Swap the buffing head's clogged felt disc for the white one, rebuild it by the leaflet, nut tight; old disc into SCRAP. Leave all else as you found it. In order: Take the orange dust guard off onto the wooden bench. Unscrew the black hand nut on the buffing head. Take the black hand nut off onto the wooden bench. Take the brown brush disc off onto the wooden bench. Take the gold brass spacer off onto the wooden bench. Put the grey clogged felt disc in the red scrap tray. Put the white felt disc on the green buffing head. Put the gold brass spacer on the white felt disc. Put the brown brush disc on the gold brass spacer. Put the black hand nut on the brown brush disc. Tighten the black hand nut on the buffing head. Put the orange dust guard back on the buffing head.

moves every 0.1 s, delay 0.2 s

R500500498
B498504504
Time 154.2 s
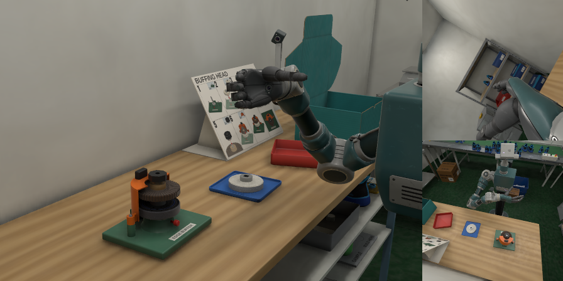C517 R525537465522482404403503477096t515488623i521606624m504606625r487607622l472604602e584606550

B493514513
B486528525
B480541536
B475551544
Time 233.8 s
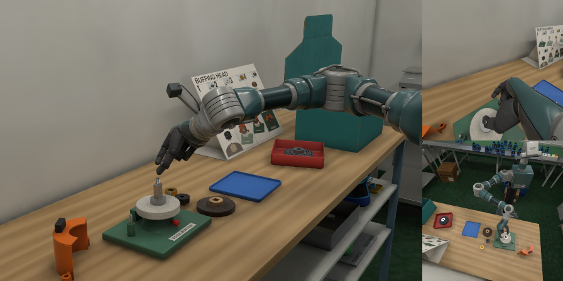C517 R471594512444583491485500599029t515517624i515577625m506544574r490540566l479539560e576553529

R503501556
R502507555
R502516552
R502528547
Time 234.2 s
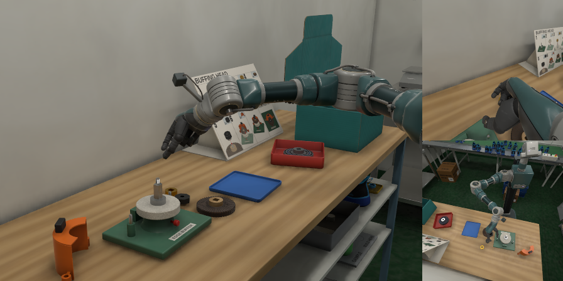C517 R473595538445583491484500599029t515517624i515577625m506544574r490540566l479539560e587555533

R502537538
R502545526e497514499
R501545514e495513498
R500540506
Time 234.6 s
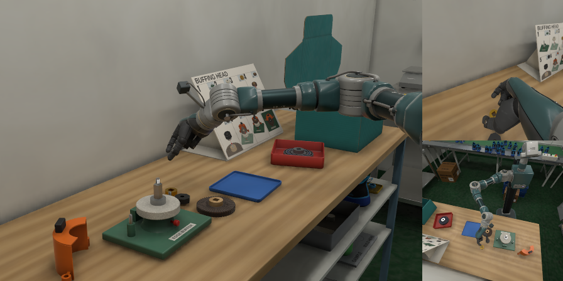C517 R474607557445583491484501599029t515517624i515577625m506544574r490540566l479539560e588560533

R500531501
R501522499
R501513498
R501505498
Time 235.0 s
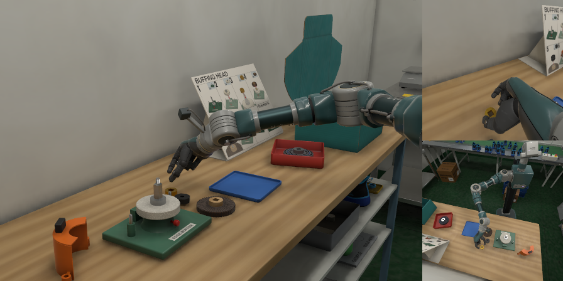C517 R474622560445583491484500599029t515517624i515577625m506544574r490540566l479539560e587563533

hold
hold
R501503499
R501507499
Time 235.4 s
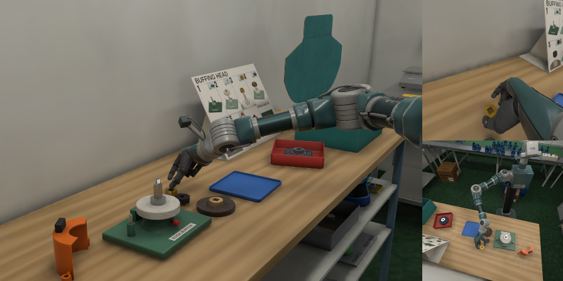C517 R474625560445583491484500599029t515517624i515577625m506544574r490540566l479539560e586565532

R501511498
R501511498
R501511498
R501508499
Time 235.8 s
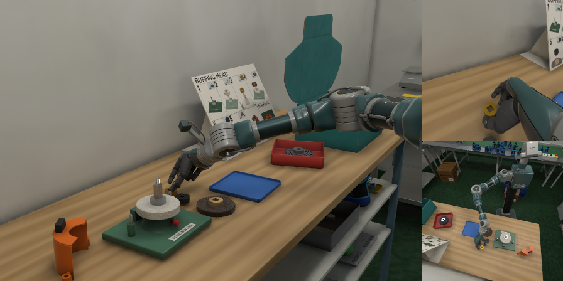C517 R474630560445583491484500599029t515517624i515577625m506544574r490540566l479539560e586567532

R501504499
hold
hold
Rt500503500i500498500
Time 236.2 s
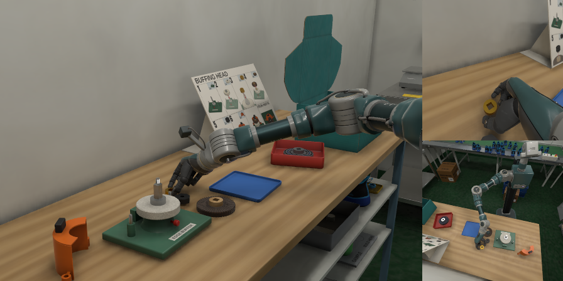C517 R474632560445583491484500599029t515517624i515577625m506544574r490540566l479539560e585568532

Rt500506500i500496500
Ri500496500
Rt500504500i500496500
Rt500503500i500496500
Rt500503500i500496500
Rt500503500i500496500
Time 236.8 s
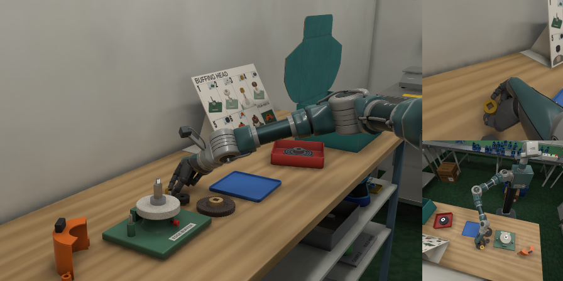C517 R475632560445583491484500599021t515522624i515573625m506544574r490540566l479539560e585568532

Rt500499500i500501500
Rt500505499i500495499m500500499r500500499l500500499
Rt501512497i501488497m500500497r500500497l500500497
Rt501517496i502484496l501500497
Rm500500497r500500497l501501497
Rt501516496i502484496m500500497r500500497l501501497
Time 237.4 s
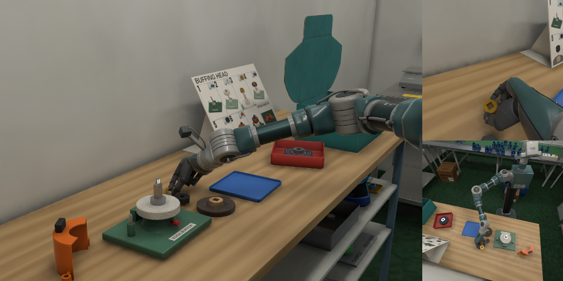C517 R475632560445583491484500599017t515525624i515569625m506544573r490540565l478539559e585568532

Rm500500497r500500497
Rm500500497r500500497l500500498
R501498498m500500497r500500497l500500498
R501492498
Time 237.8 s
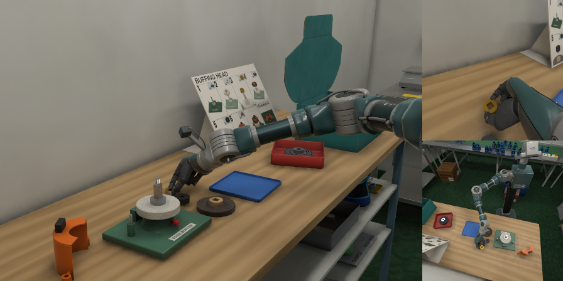C517 R475632560445583491484500599016t515525624i515569625m507544569r490540561l479540555e585568532

R500484497t502516496m500500497r500501498l500501498
R500474493
R500467487
R500461480m500501498r499501499l500501499
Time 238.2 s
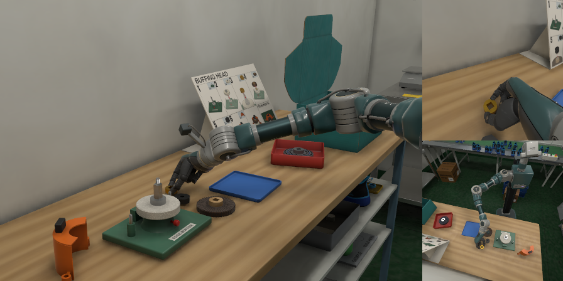C517 R474629560445583491484500599016t515525624i515569625m507544565r490540558l479540552e586567532

R500456475
R500453471
R500454467r500502499e499481501
R499460460
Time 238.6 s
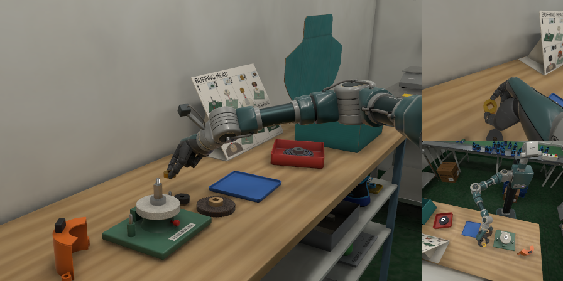C517 R474614553445583491485500599016t515525624i515569625m507545563r490542557l478542551e588561533

R499467454
R498478447
R498488445
R498496445
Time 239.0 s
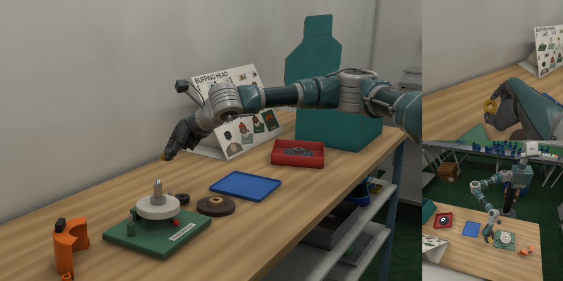C517 R473597538444583491485500599016t515525624i515569625m507545562r490543556l478542551e586555533

R499501449
R499503456
R499503464500500499500
R500502473
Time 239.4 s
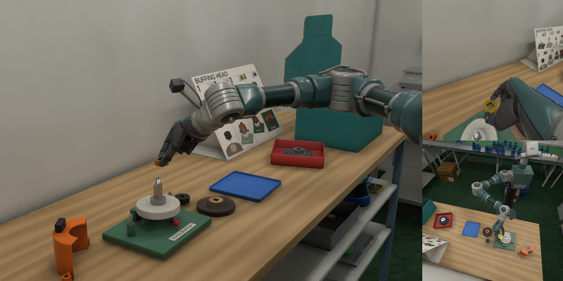C517 R472595516444583491485500599016t515525624i515569625m507545562r490543556l478542551e578554530

R500501481
R501500490
hold
hold
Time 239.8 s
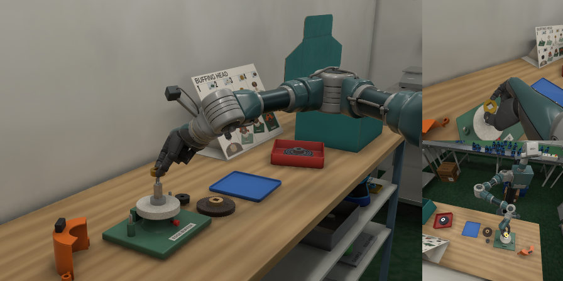C517 R471596504445583492485500599016t515525624i515569625m507545562r490543556l478542551e572554527

hold
hold
R500500498501502500500
R500501498
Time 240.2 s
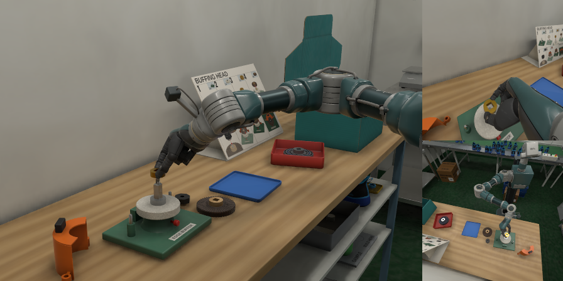C517 R471596504445583491485500599016t515525624i515569625m507545562r490543556l478542551e572554527

R500503498500502500500
R501504499
R501505499
R501505498
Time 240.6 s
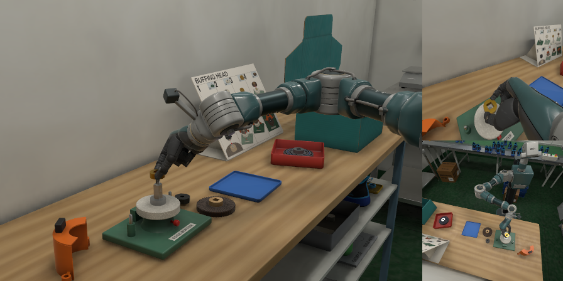C517 R471597504445583493487500599016t515525624i515569625m507545562r490543556l478542551e571555527

R501504498
R501504498
R501505499
R500505499
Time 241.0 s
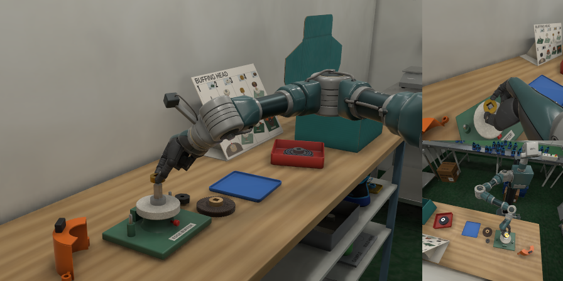C517 R471599504445583493487500599016t515525624i515569625m507545562r490543556l478542551e570556527

R500505499
R501505498
R501505498
R501504499
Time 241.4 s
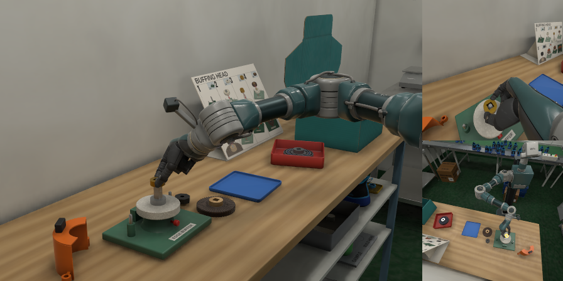C517 R471602504445583493487500599016t515525624i515569625m507545562r490543556l478542551e570557527

R500504499
R501504499
R501505498
R501505499
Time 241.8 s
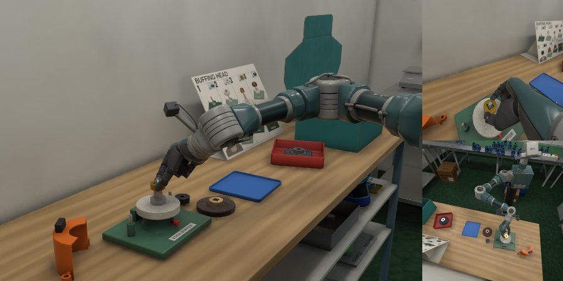C517 R471604504445583493487500599016t515525624i515569625m507545562r490543556l478542551e570558527

R500505499
R500505499
R501505498
R501504499
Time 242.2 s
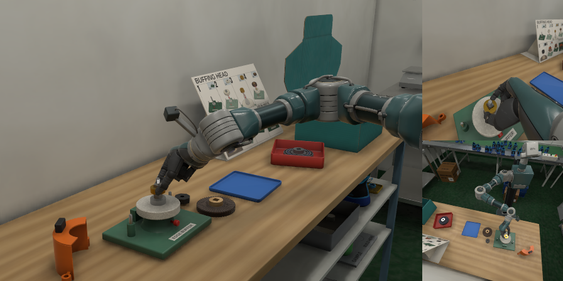C517 R471606504445583493487500599016t515525624i515569625m507545562r490543556l478542551e570559527

R501504499
R500504499t501512497i501488497
Rt500504499i500496499
Rt500499500i500501500
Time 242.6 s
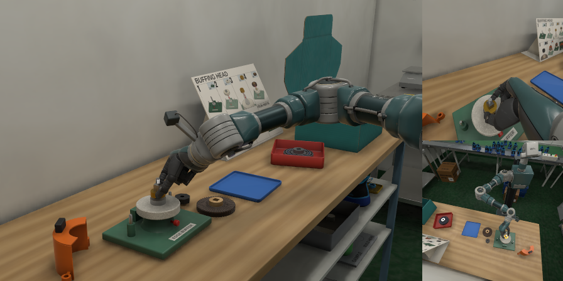C517 R471609504445583493487500599017t515525624i515569625m507545562r490543556l478542551e570560527

Rt500499500i501501500
Rt500499500i500501500
R501500499i500501500
Rt500498500i500502500
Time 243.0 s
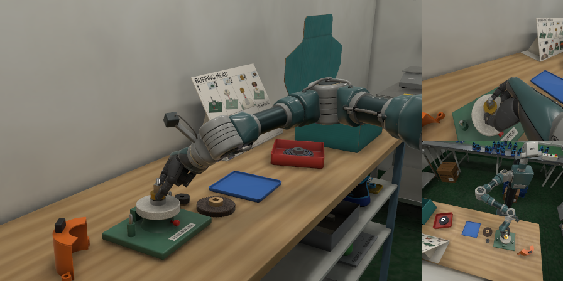C517 R471609504445583493487500599020t515523624i515570625m507545562r490543556l478542551e570560527

R501498499t500493500i500506500m500499504r500499502l500499501
R501496498m500499506r500498506l501498505
Ri500504500m500500506r500499504l500499504
Rm500500506r500497504l501498504
R500499499m500500505r500498504l501498503
